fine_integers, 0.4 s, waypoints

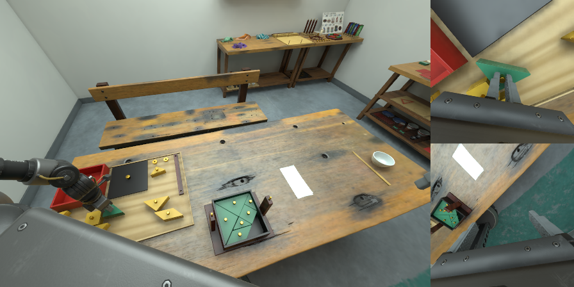R 433 -461 1209, 0 0 -100, 0 -100 0, 110. L 246 562 817, 0 0 -100, -24 -97 0, 13. Base. Head 16 48. Camera 126 22 1549, 64 18 -74, 27 -96 0
43299,-46099,120921,-31415,5,4,11000,24635,56241,81732,31172,-3848,36,1272,0,0,0,2783,8367

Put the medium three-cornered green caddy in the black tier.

43288,-46134,120917,-31413,4,-2,11000,25797,54820,84914,31236,-3245,35,0,19,8,-5,2781,8367
